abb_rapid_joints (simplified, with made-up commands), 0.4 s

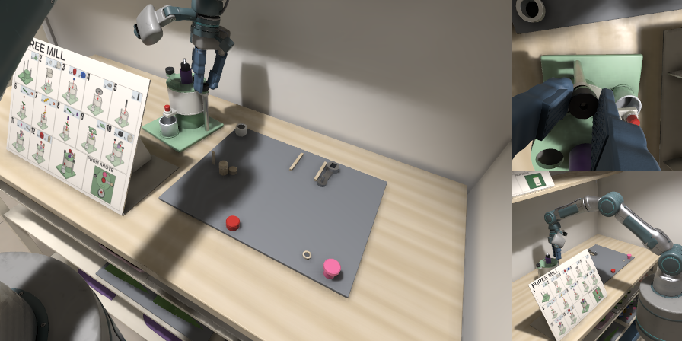R joints -14 50 65 6 72 -57, 667 184 159, -15 6 -99, -92 36 16, 23. Torso joints 234. Base. Camera 113 -322 546, 64 36 -68, 54 -84 6
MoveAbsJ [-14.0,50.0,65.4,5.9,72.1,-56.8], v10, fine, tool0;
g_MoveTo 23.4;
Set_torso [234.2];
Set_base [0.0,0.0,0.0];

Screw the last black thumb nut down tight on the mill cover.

MoveAbsJ [-12.8,46.9,71.6,11.0,63.1,-16.5], v80, fine, tool0;
g_MoveTo 13.5;
Set_base [0.1,0.0,0.0];
